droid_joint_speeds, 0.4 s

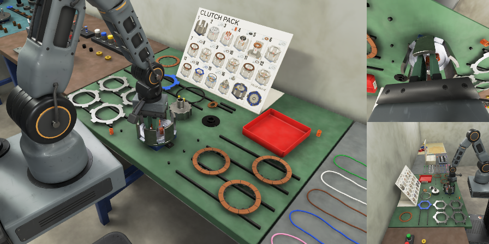R joints -5 21 138 1 21 -33, 361 27 83, 0 0 -100, -61 79 0, 12. Torso joints 577. Base. Camera -58 -631 703, 50 60 -62, 77 -64 -1

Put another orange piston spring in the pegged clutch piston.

[0.01, 0.02, -0.01, 0.00, -0.01, -0.01, 0.92, 0.000, 0.000, 0.000, 0.000]
